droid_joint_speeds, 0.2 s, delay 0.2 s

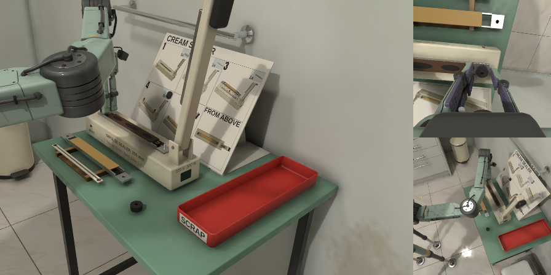R joints 50 96 -79 86 95 -101 -125, 784 -71 99, 0 0 -100, 31 95 0, 35. Torso joints 530. Base. Camera 11 -690 477, 83 33 -44, 39 -92 5

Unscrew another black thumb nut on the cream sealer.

[0.00, 0.07, -0.07, -0.02, 0.07, 0.07, 2.09, 0.70, -0.001, 0.000, 0.000, 0.00]
